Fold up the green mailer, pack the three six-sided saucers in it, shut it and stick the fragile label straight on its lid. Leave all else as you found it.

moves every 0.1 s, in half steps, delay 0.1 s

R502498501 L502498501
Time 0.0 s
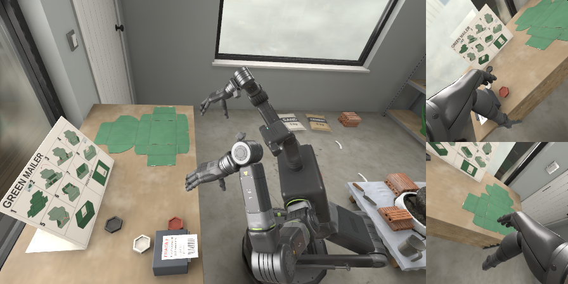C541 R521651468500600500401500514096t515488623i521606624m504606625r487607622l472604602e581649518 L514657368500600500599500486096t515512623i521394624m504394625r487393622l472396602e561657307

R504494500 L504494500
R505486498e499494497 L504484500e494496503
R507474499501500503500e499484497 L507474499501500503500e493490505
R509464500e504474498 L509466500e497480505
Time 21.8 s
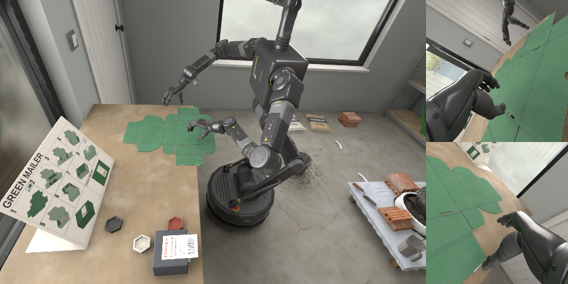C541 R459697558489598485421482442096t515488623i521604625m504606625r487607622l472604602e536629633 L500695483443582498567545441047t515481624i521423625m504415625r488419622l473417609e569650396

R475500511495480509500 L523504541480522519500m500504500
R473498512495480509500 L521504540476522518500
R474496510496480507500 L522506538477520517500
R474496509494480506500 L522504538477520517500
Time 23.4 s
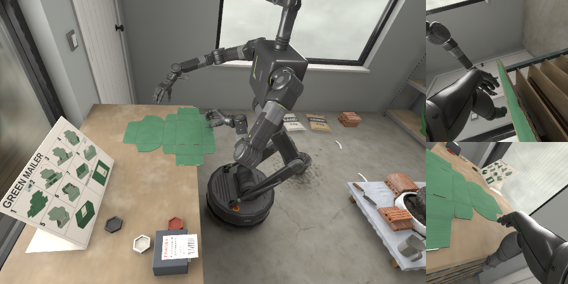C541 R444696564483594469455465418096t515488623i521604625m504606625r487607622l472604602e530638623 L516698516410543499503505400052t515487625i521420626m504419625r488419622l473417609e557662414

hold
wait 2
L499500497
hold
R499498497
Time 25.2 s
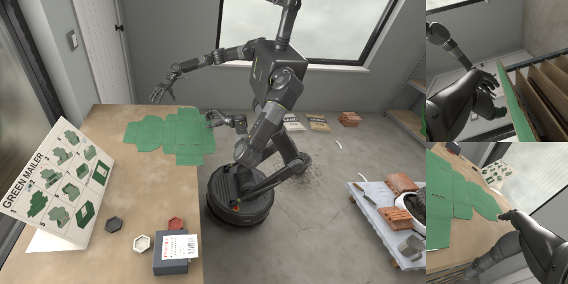C541 R443696564483594469455465418096t552468609i524616620m505643610r483643599l466611598e530638623 L516698515410543499503505400052t515487625i521420626m504419625r488419622l473417609e557663414

Rt515501493i500506496m500505497l499504496
Rt516501492i500506496m500505496l499504496
Ri499506496m500505496l500505496
Rt512501493i500506496m500504496l499504496
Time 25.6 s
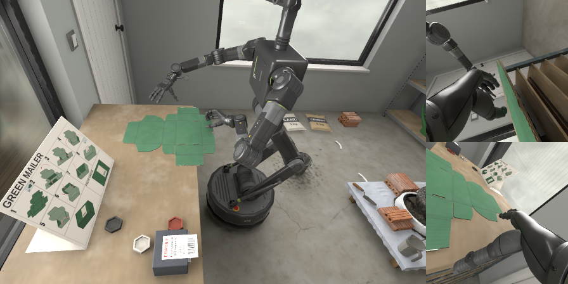C541 R443696564483594469455465418096t571472602i524621617m505650605r482644598l466613596e530638623 L516698515410543499503505400052t515487625i521420626m504419625r488419622l473417609e557663414

Rt513501490i501506496m500504497l498504496
Rt514500488i501506496l498504496
Rt512500488i501506496m500501499
Rt511502489i501506496
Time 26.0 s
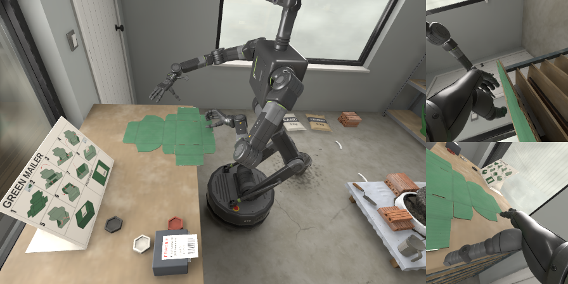C541 R443696564483594469455465418096t587476591i525627613m504654602r482644598l464617593e530638623 L516698515410543499503505400052t515487625i521420626m504419625r488419622l473417609e557663414

Rt511502488i501505496l499504496
Rt509503490i501505495l499504496
Rt509503490i501505495l499504496
Rt509504489i500505495l498503496
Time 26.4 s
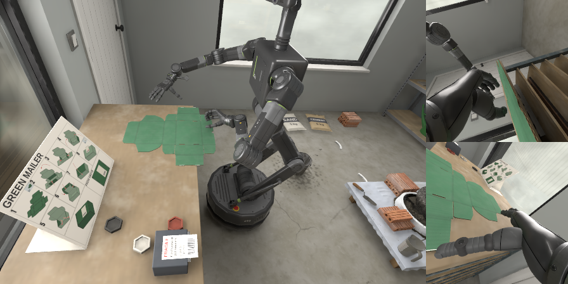C541 R443696564483594469455465418096t599479579i525630610m504653602r482644598l463621589e530638623 L516698515410543499503505400052t515487625i521420626m504419625r488419622l473417609e557663414

Rt507503490i500506495l498503496
Rt508503487l498503496
Rt507503486i501505495l499503495
R502502497t506504488i501505495l499503496 L501500498
